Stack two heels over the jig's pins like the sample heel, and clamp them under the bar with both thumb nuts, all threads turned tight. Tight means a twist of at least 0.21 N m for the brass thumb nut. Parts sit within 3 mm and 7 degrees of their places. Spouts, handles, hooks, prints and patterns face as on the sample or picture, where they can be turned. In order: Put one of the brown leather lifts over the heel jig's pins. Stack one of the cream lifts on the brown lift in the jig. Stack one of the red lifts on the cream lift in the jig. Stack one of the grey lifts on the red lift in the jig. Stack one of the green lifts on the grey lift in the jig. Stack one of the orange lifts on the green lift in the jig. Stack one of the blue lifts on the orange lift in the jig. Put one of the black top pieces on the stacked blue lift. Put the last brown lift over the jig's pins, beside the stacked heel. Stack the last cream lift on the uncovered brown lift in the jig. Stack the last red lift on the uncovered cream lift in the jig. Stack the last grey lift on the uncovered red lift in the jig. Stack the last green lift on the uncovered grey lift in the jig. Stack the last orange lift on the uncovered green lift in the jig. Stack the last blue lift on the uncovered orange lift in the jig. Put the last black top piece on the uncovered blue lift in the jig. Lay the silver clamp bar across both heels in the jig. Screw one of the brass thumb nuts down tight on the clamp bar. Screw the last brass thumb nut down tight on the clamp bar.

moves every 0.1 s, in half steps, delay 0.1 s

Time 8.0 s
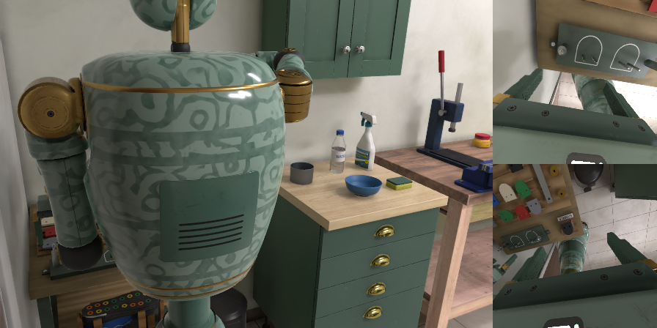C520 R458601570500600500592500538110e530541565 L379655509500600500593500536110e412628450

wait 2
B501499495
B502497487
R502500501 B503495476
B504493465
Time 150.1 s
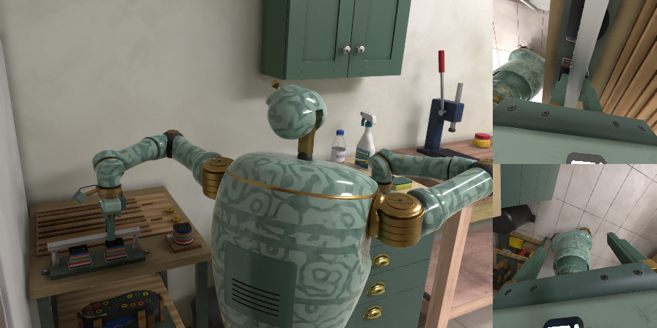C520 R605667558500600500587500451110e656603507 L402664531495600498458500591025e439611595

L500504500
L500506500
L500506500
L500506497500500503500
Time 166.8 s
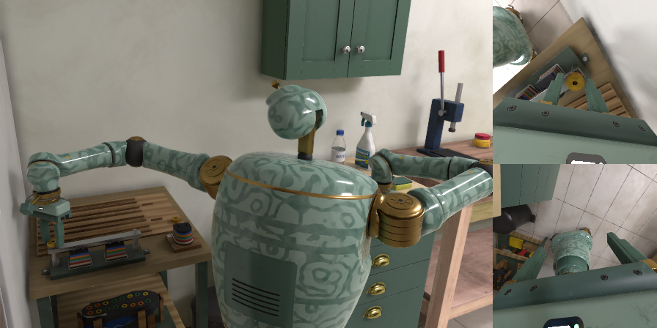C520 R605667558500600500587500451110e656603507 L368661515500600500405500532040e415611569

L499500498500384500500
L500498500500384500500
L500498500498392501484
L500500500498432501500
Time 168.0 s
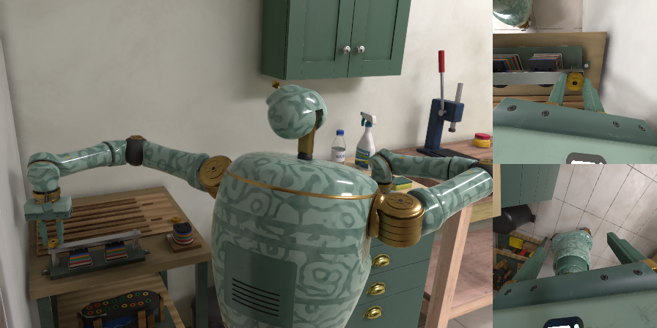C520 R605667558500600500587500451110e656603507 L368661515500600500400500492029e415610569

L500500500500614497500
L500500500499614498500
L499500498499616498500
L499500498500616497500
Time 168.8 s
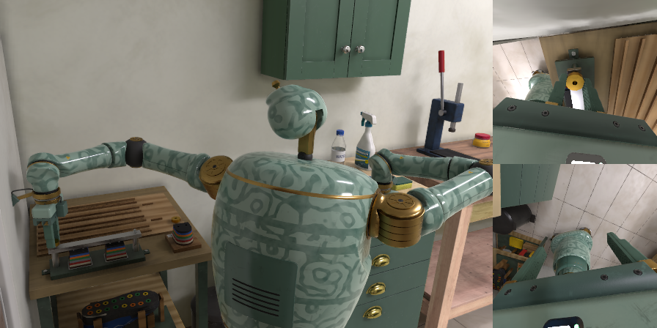C520 R605667558500600500587500451110e656603507 L368661515500600500502500600029e415611568

L500500500500614500500
L499500498499616498500
L499500498499616498500
L500500500500614500500
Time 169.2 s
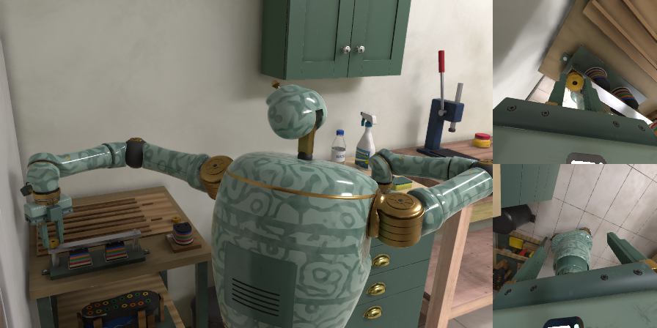C520 R605667558500600500587500451110e656603507 L368662515500600500568500573029e415612569

L500500500502614499500
L500500500500614497500
L500500500499608498511
L500500500500568500500
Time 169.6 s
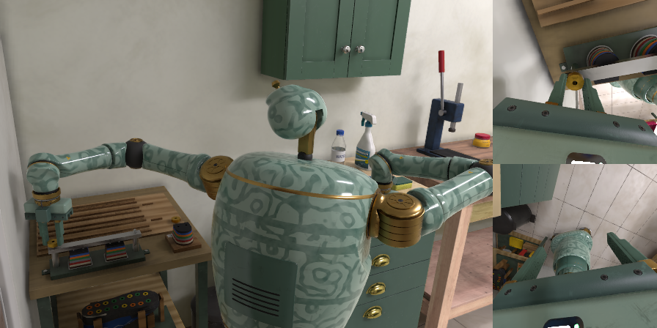C520 R605667558500600500587500451110e656603507 L368662515500600500599500489030e415612569

L500500500500526500500
hold
hold
hold
L499498498500454500500
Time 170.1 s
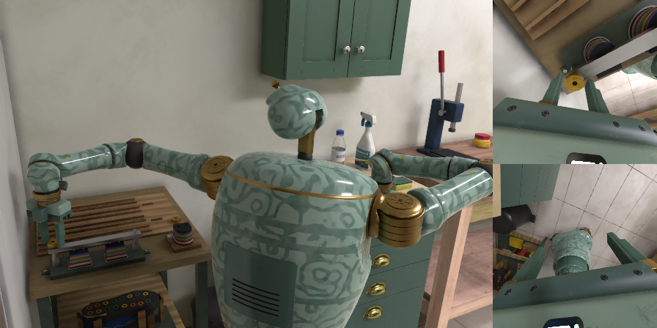C520 R605667558500600500587500451110e656603507 L368662515500600500595500469040e415612569

L499498498500408500500
L502500499500386500500
L502500499500384500500
L500500500500384500500
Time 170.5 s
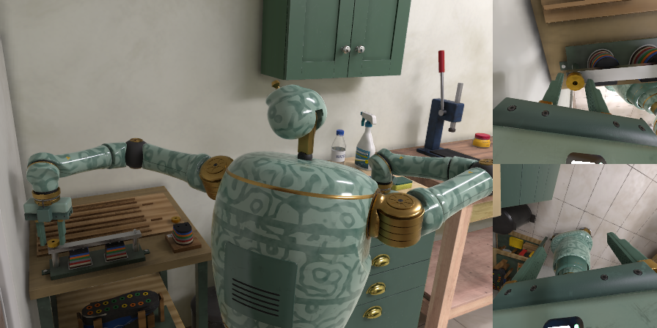C520 R605667558500600500587500451110e656603507 L368662515500600500598500521040e415612569

L500500500500386500500
L500500500501386502500
L500500500500386503500
L499500498498386501500
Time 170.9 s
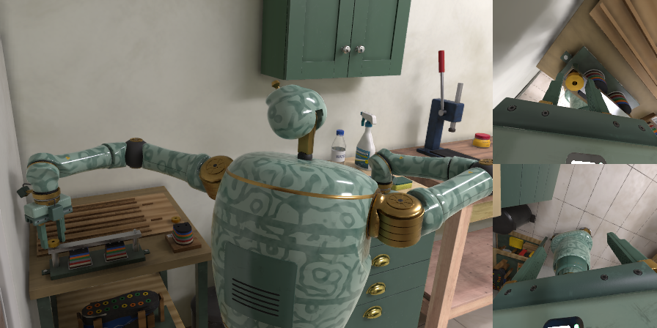C520 R605667558500600500587500451110e656603507 L368662515500600500550500587040e415612569

L499500498500386500500
L502500499500384500500
L502500499501384502500
L500498500501386502500e502492499
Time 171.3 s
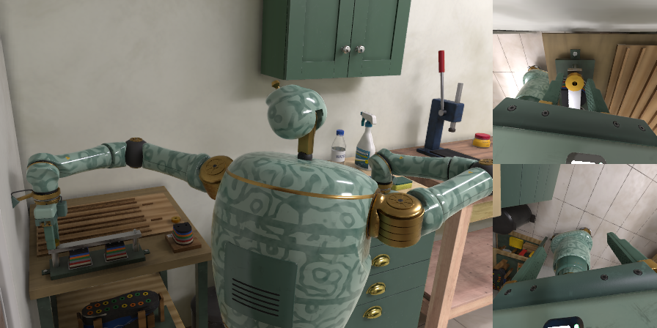C520 R605667558500600500587500451110e656603507 L367662515500600500479500598040e415611569

L500500500500386500500
L499500498500386500500
L499500498498386501500
L500500500498386501500
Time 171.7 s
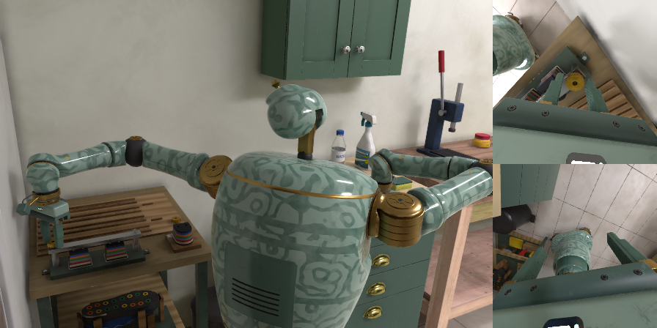C520 R605667558500600500587500451110e656603507 L367662515501600500409500541040e415610568

L500500500498384501500
L500500500501384502500
L500498500501394502484
L500498500500432500500
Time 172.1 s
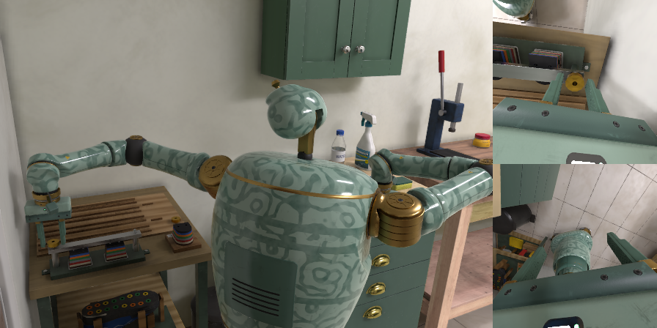C520 R605667558500600500587500451110e656603507 L368662515501600500405500469040e415610569

hold
L500500500500496500500
L500500500500508500500
L500500500500546500494
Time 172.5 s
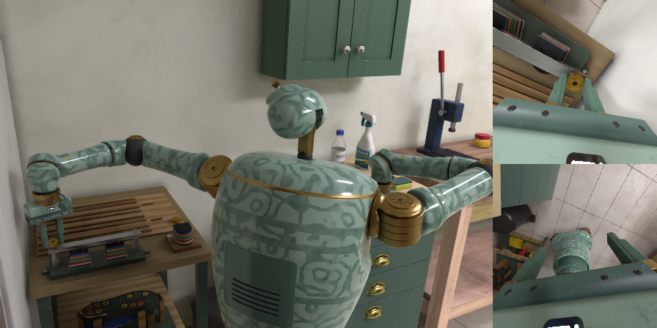C520 R605667558500600500587500451110e656603507 L367662515501600500425501434029e415610569

L500500500500590500500
L500500500500612500500
L500500500502614499500
L500500500502614499500
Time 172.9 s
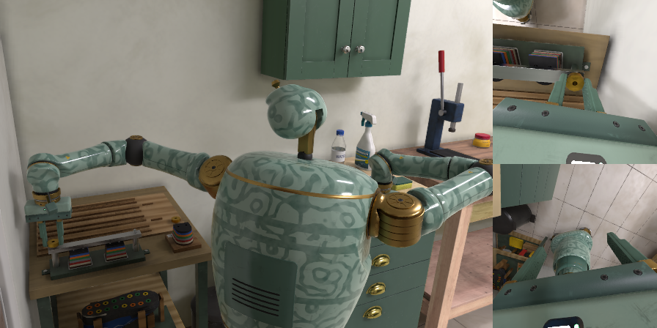C520 R605667558500600500587500451110e656603507 L368662515500600500402500481029e415610569

L500500500500616500500
L500500500499616498500
L500500500500616497500
L499500498500614497500
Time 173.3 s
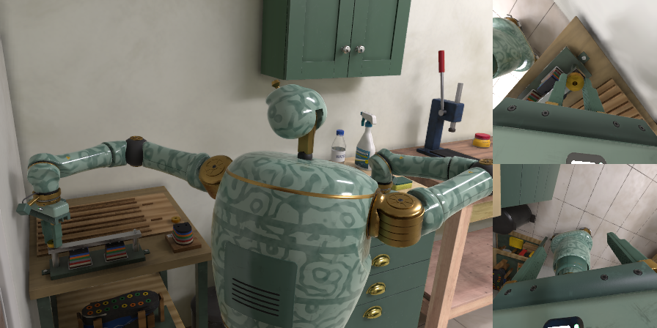C520 R605667558500600500587500451110e656603507 L368662515500600500420500561029e415610569

L499500498499614498500
L499500498500616500500
L500500500499616498500
L500500500499616498500
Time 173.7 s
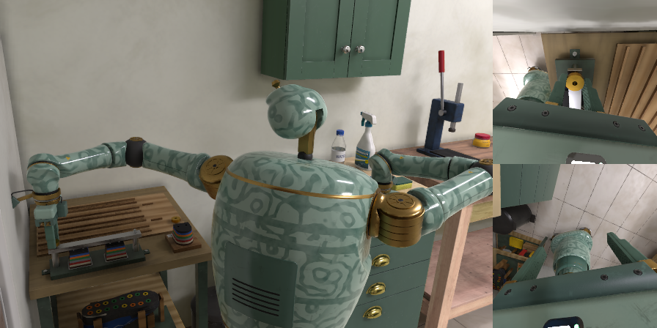C520 R605667558500600500587500451110e656603507 L368662515500600501492499600029e415611569

L500500500500616500500
L499500498500616500500
L500500500499614498500
L500500500499614498500
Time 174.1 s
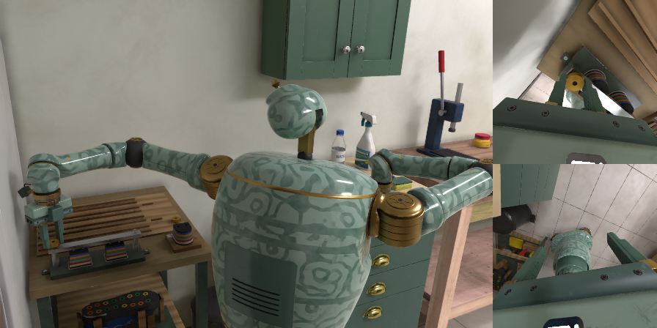C520 R605667558500600500587500451110e656603507 L368662515500600500569500572029e415612569

L500500500500616497500
L500500500500616497500
L500500500500608497511
L500500500502568499500
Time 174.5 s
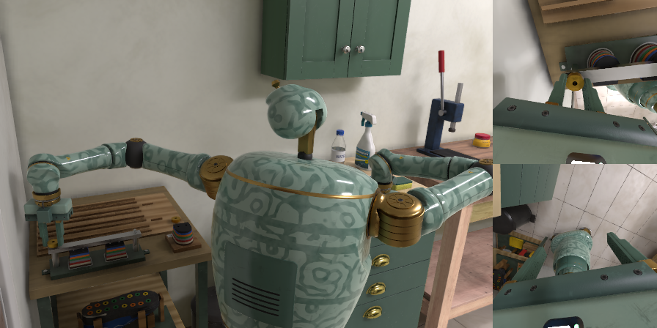C520 R605667558500600500587500451110e656603507 L368662515500600500600500497029e415612569

L500500500500526500500
hold
hold
hold
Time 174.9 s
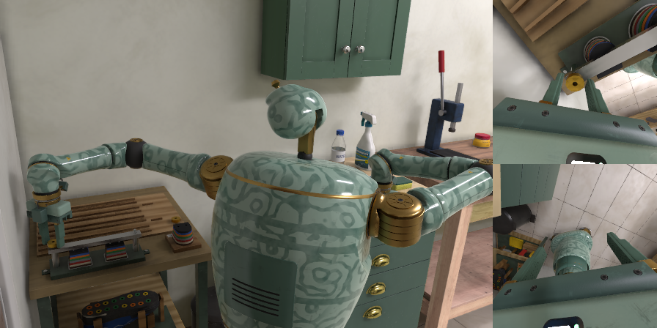C520 R605667558500600500587500451110e656603507 L368662515500600500594500467040e415612569

L499498498500454500500
L499498498500406500500
L502500499500386500500
L502500499500384500500
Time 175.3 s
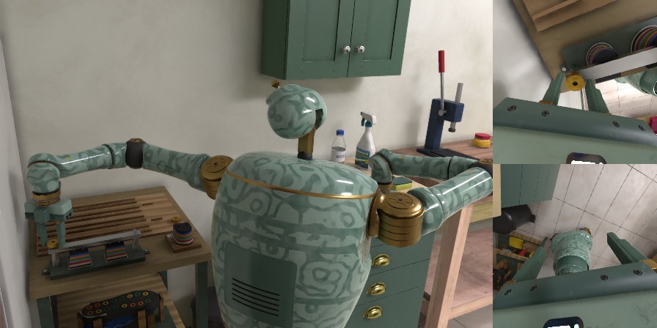C520 R605667558500600500587500451110e656603507 L367662515500600500600500499040e415612569

L500498500500384500500
L499498498500384500500
L500500500500386503500
L500500500500386503500
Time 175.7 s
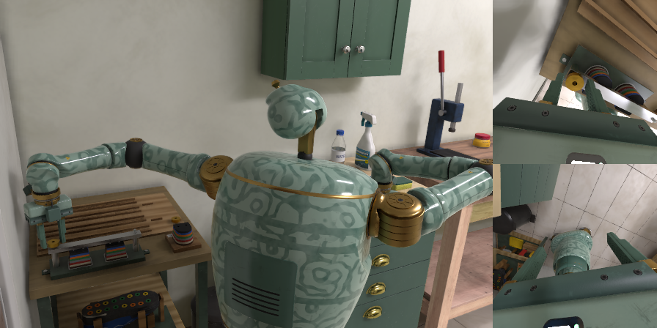C520 R605667558500600500587500451110e656603507 L367662515501600500567499574040e414612568

L500500500500384500500
L500500497500384500500
L499500498500384500500
L500498500501386502500
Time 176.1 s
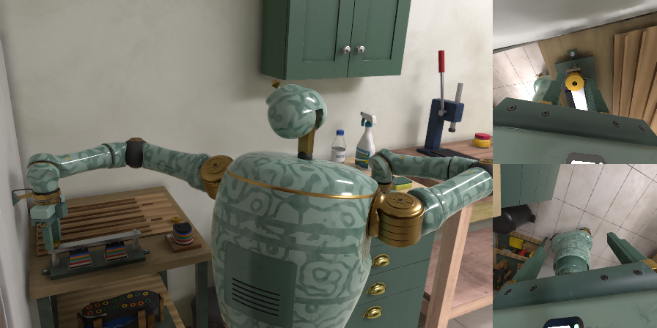C520 R605667558500600500587500451110e656603507 L367662515500600500490500599040e415611569

L500498500500386500500e502492499
L500500500500384500500
L500500500498384501500
L502498499498384501500
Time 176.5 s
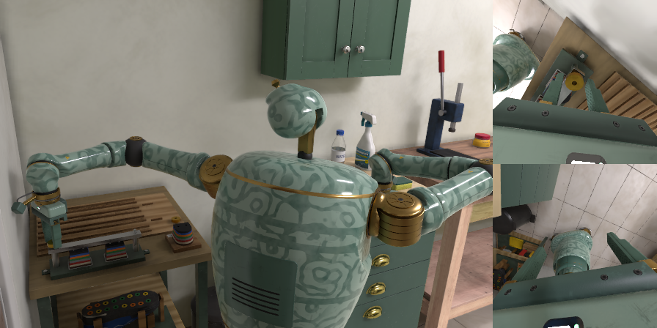C520 R605667558500600500587500451110e655602507 L367662515501600500419501559040e415610568

L502498499500386503500
L500500500501386502500
L499500498500384500500
L499500498500392500484
